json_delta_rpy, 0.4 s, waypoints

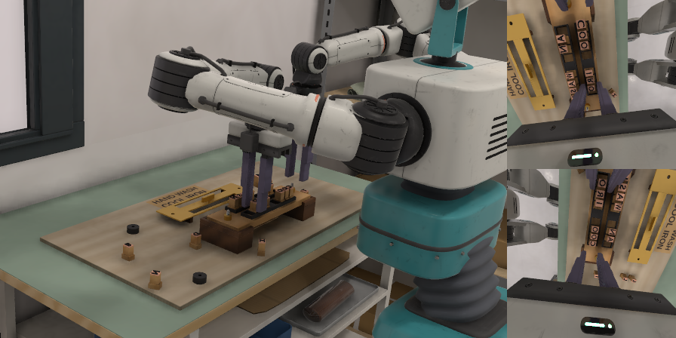R 404 -69 116, 0 0 -100, 100 8 0, 27. L 391 87 87, 0 0 -100, -100 -8 0, 27. Base. Camera -451 1110 615, 61 -73 -32, -75 -66 8

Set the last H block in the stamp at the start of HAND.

{"right": {"position": {"x": 0.1, "y": 0.0, "z": 0.0}, "rotation": {"roll": 0.0, "pitch": 0.0, "yaw": -0.2}}, "left": {"position": {"x": -0.3, "y": 2.1, "z": 21.9}, "rotation": {"roll": 0.0, "pitch": -0.1, "yaw": 0.0}}, "base": {"forward": 0.0, "left": 0.1, "turn_left": 0.0}}
